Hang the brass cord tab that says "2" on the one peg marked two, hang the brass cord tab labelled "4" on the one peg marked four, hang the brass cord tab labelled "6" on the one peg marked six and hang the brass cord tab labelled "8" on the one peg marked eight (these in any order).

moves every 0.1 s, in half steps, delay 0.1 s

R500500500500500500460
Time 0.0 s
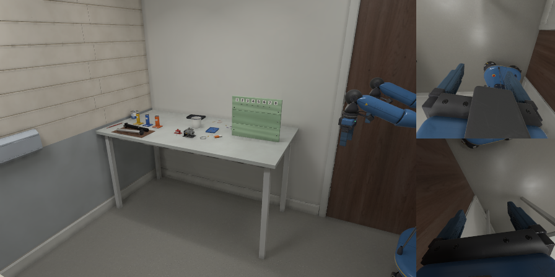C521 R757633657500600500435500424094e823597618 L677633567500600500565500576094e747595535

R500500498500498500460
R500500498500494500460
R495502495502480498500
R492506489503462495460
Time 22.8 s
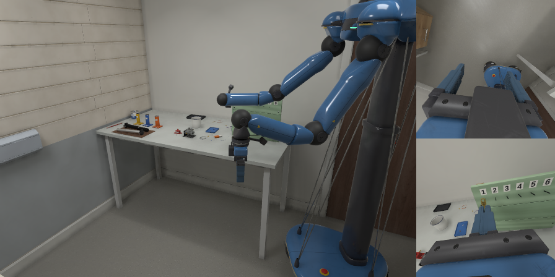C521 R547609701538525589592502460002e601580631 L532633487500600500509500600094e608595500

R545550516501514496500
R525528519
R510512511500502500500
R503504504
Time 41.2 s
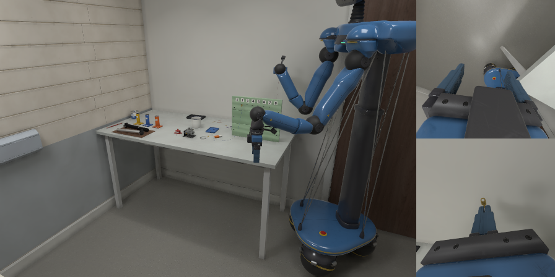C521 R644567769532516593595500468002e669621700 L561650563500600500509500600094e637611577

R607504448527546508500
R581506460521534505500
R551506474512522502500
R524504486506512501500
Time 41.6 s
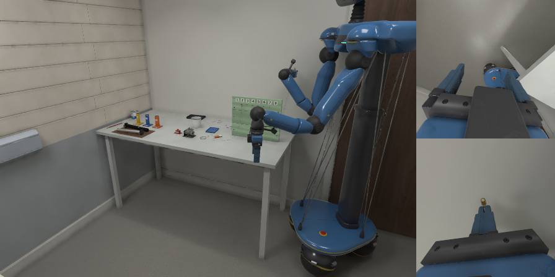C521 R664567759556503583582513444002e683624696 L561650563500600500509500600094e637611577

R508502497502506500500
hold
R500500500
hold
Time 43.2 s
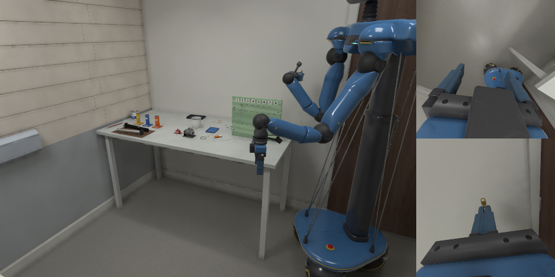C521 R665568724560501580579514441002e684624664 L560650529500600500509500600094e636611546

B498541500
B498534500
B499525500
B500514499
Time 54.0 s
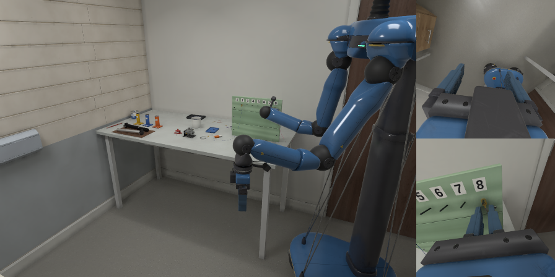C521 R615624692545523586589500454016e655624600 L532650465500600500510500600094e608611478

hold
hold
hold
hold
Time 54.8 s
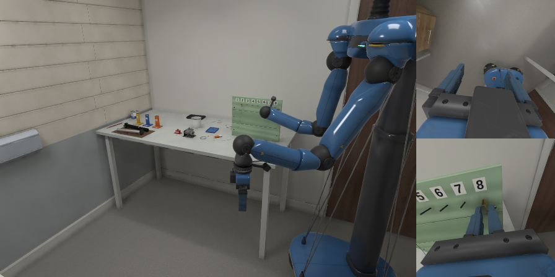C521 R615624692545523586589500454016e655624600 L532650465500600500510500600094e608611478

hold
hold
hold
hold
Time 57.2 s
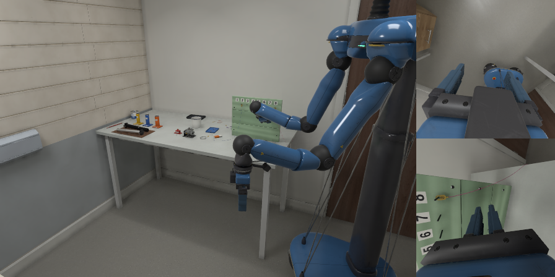C521 R604639684552559562490576436016e641620608 L532650465500600500510500600094e608611478

R487518506507530533500
R492510503505518521500
R496504501503508510500
R498500500501502504500
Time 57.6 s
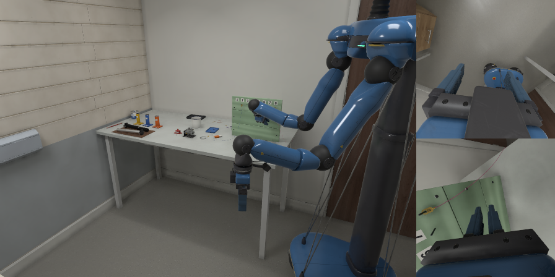C521 R601642686549567555461574445016e638619611 L532650465500600500510500600094e608611478

hold
R500500500500500500500
hold
hold
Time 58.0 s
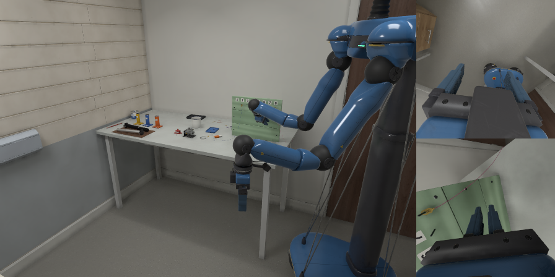C521 R601642686549568555460573445016e638619611 L532650465500600500510500600094e608611478

hold
B502502500
B506506500
B510509500
B514512500
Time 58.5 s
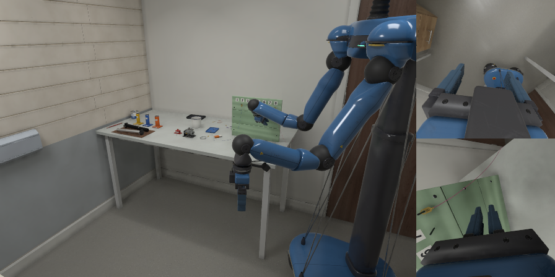C521 R599642685549568555460573445016e637619610 L531650464500600500510500600094e607611477

B518516500
B521520500
B524522500
B527525501
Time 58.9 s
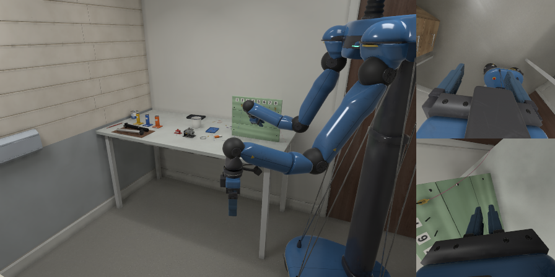C521 R590642678549568555460573445016e629619604 L521650457500600500510500600094e599611471

B530527501
B532529500
B534530500
B535532500
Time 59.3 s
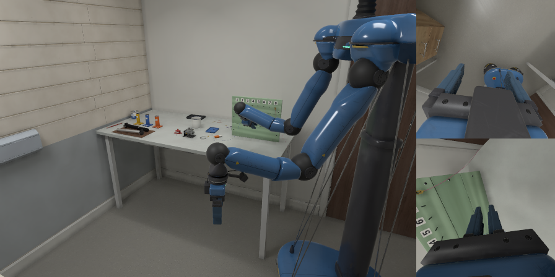C521 R575642666549568555460573445016e614619593 L507650446500600500509500600094e585611461

B536533500
B536533500
B536533501
B535533500
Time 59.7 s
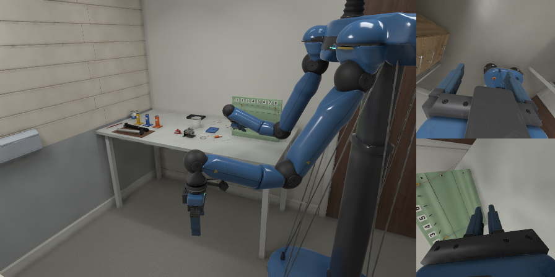C521 R558642653549568555460574445016e597619580 L489650432500600500509500600094e568611448

B535532500
B534530500
B532528501
B529526500
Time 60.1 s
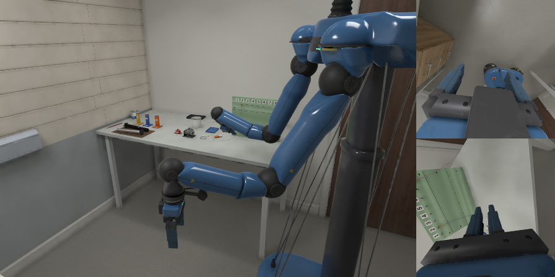C521 R541642641549568555460574445016e580619568 L473650420500600500509500600094e551611435

B526524500
B524522500
B521519500
B517516500
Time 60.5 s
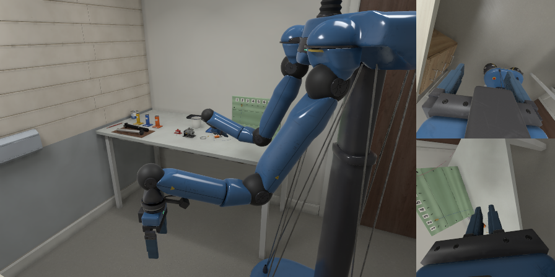C521 R528642631549568555460574445016e567619558 L460650411500600500509500600094e538611425

R502500502 B513512500
B509508500
B505505500
hold
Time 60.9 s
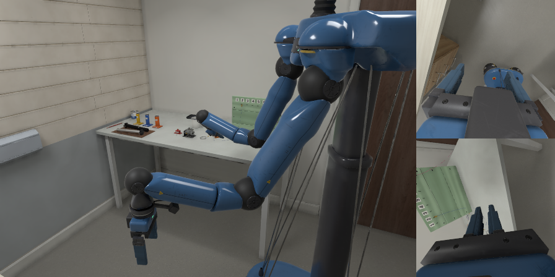C521 R523642627549567555460574445016e561619553 L454650406500600500509500600094e531611420

B501500499
B503499498
B505499497
B506499496
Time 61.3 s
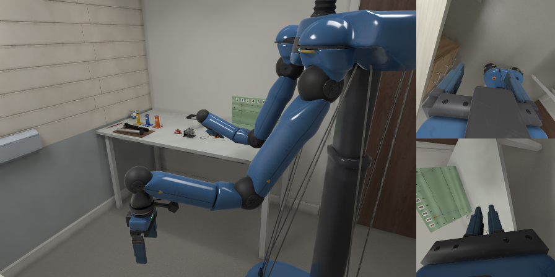C521 R523642628549568555460573445016e560619553 L454650407500600500510500600094e530611420

B508499495
B510499494
B511499493
B513499491
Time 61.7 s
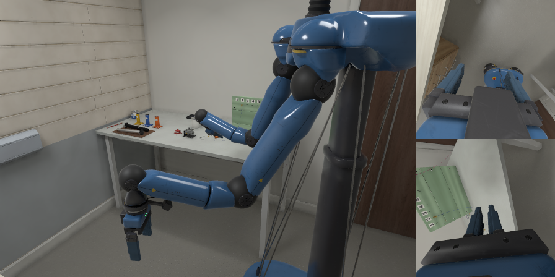C521 R521642630550568554459573446016e558619554 L449650410500600500511500599094e526611422

B514499490
B516498489
B517498489
B519498488
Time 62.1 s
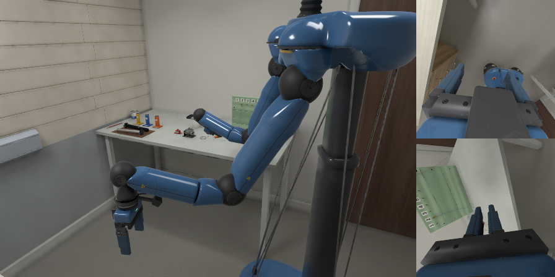C521 R520642633551568553457573447016e554619557 L440650416500600500515500599094e518611425

B520498486
B522497485
B524497484
B525497484
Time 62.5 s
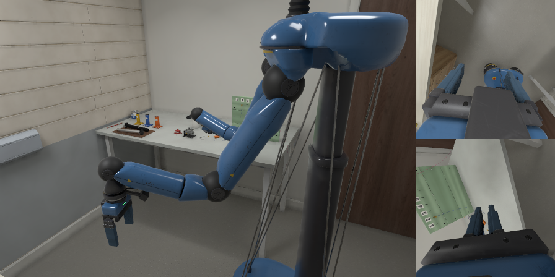C521 R517642639554568550455573449016e548619561 L428650425500600500519500598094e507611431

B526497483
B527497482
B528497481
B529496480
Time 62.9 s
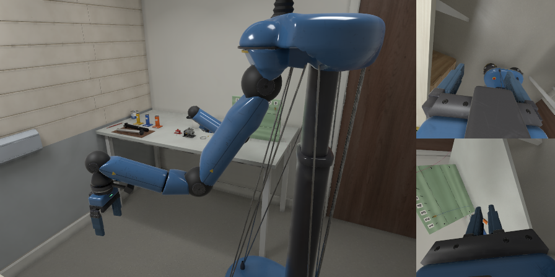C521 R514642646556568547452573452016e541619566 L414650438500600500524500597094e493611439

B530496479
B531496479
B533496478
B534496478
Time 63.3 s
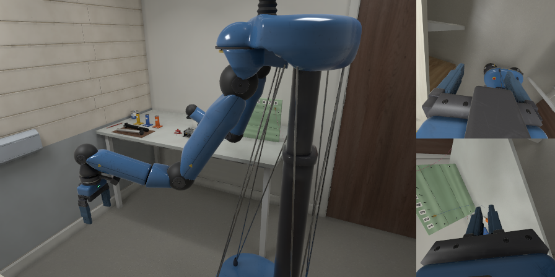C521 R512642654559568544449573455016e534619573 L398650453500600500530500595094e478611449

B534496477
B534496477
B535495476
B536495476
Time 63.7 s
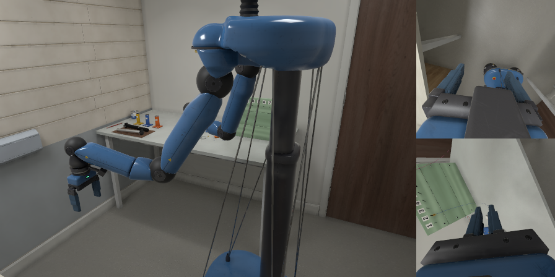C521 R509642664562568539446574459016e526619581 L382650471500600500537500593094e461611461

B537495475
B538496475
B538496475
B538495474
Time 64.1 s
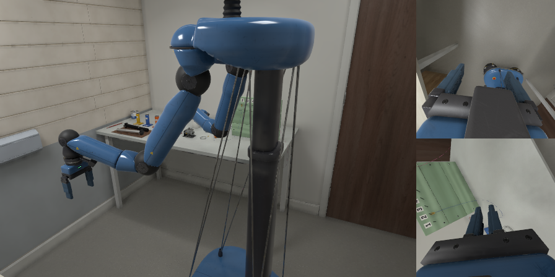C521 R508642674565568534443573463016e517619590 L365650492500600500544500590094e444611476

B538495474
B539495474
B539495474
B539495474
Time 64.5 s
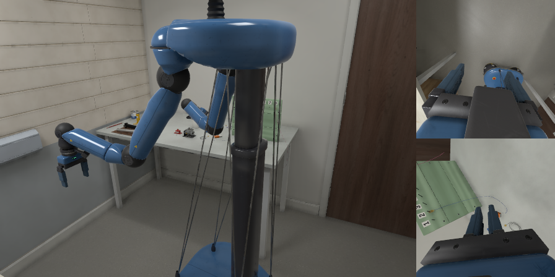C521 R507642685568568529440573468016e510619601 L350650515500600500551500586094e427611493

B538495474
B538495474
B539495474
B538495475
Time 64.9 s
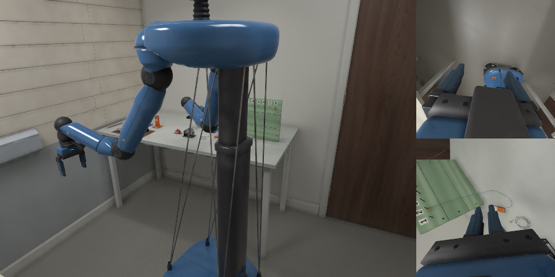C521 R507642696570568523438574473016e503619612 L337650540500600500558500581094e412611511

B538495475
B538496475
B537496475
B536495475
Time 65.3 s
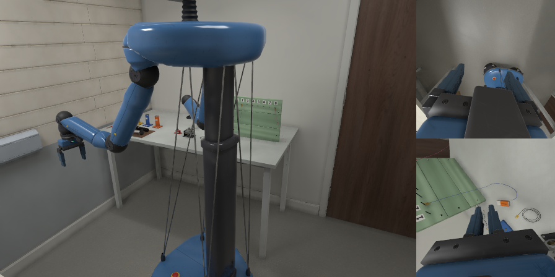C521 R508642707571568518436573478016e497619623 L326650564500600500564500577094e398611530

B536495476
B535496477
B535496477
B534496477
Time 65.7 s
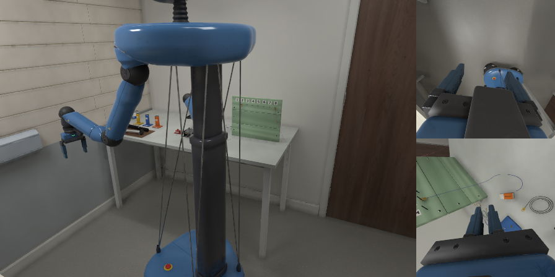C521 R509642717573568512434573482016e492619634 L318650588500600500570500572094e387611549

B533496478
B532496478
B531496479
B530496480
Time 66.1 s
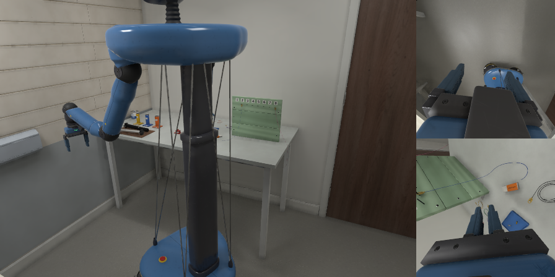C521 R511642726573568507433574487016e489619645 L311650611500600500574500567094e377611567

B529496480
B528497481
B527497482
B525497483
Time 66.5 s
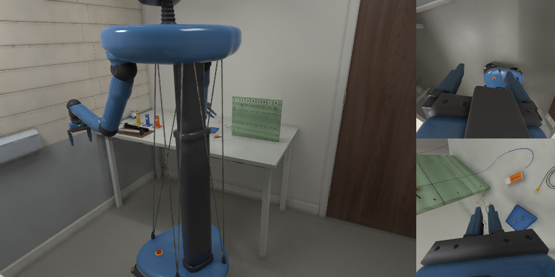C521 R514642734574568503433573491016e486619655 L307650631500600500578500562094e370611583

B524497484
B523498485
B521498486
B519497487
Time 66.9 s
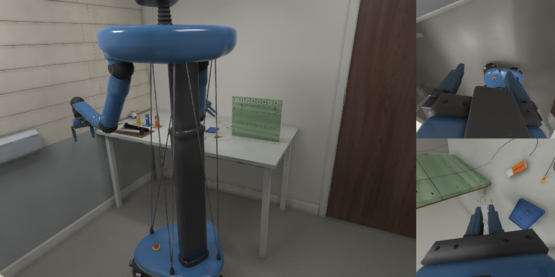C521 R516642741574568499432573494016e485619663 L305650648500600500581500558094e365611597

B519497487
B517498488
B515499490
B514499491
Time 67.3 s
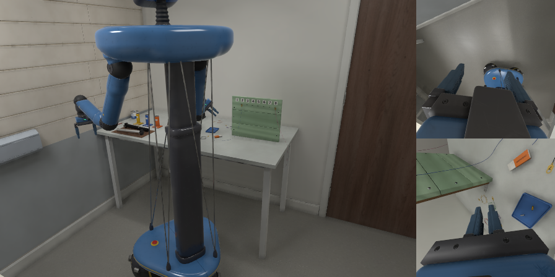C521 R518642746574568497432573497016e484619669 L303650660500600500583500555094e362611608

B513499492
B511499493
B509499494
B507499495
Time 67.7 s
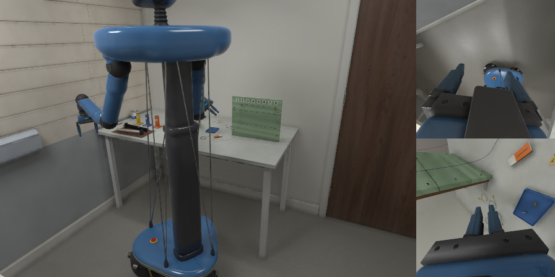C521 R519642749573568495432574498016e483619673 L302650669500600500585500553094e360611616

B505499496
B504499497
hold
hold
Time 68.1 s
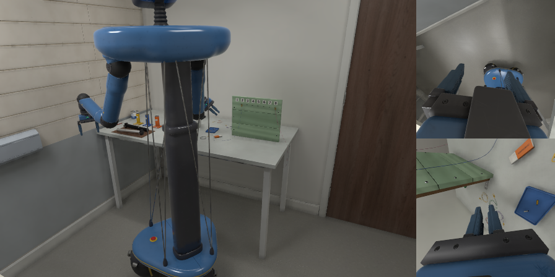C521 R520642750573568494432573499016e483619675 L303650672500600500585500552094e359611619

hold
R502500500502504500500
R506500501506510501500
R514502502514522502500
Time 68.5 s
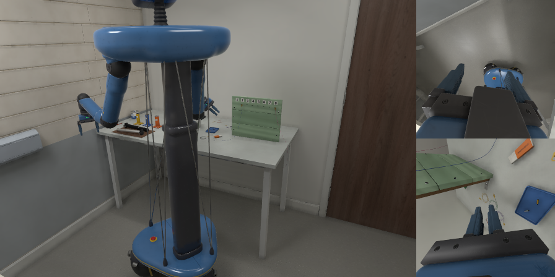C521 R521642750573568493432574502016e483619675 L302650672500600500585500552094e359611619

R523504505525536502500
R531506505535550505500
R535508507541562504500
R539508506541568502500
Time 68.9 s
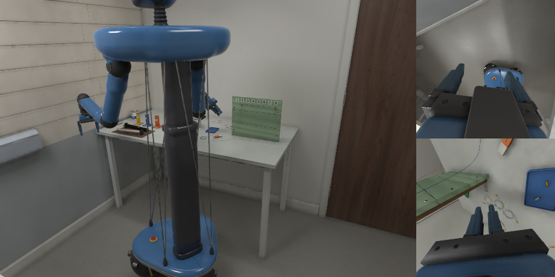C521 R526643751568572486437567538016e485617680 L302650672500600500585500552094e359611619

R539510506541570502500
R537512505541570502500
R537512505540570500500
R535512503538572498500
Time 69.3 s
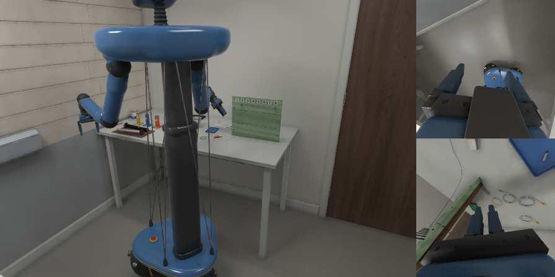C521 R535646752557579475470548583016e490613687 L302650672500600500585500552094e359611619

R533516501536574499500
R528522500534574499500
R527526502532574499500
R527532502531574502500
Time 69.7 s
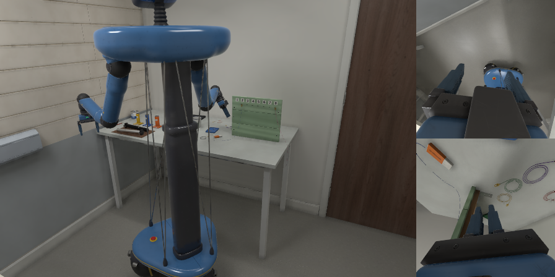C521 R542650752542585469523523595016e497609693 L302650672500600500585500552094e359611619

R525538502529574502500
R525542504527574502500
R525546504525574502500
R523544503523570503500
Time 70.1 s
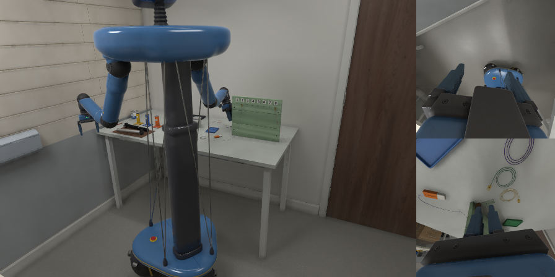C521 R547659753522592469571506570016e505605696 L302650672500600500585500552094e359611619

R519540503520562501500
R512530502514546502500
R508518501510530501500
R506508501506514499500
